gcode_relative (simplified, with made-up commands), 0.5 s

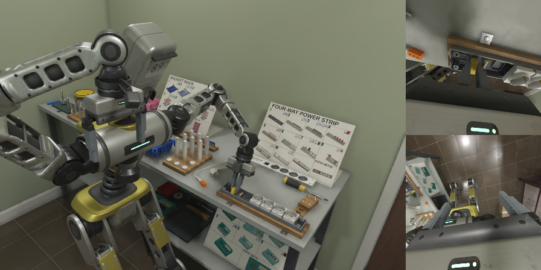R 282 -192 471, 0 0 -100, 0 -100 0, 110. L 261 366 48, 1 -29 -96, 100 4 0, 13. Base. Camera 775 -522 793, -55 70 -45, 77 64 5

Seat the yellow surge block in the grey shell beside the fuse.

T2 G91 G1 X0.9 Y-0.5 Z4.8 A12.4 B0.3 C-0.3 S0.0
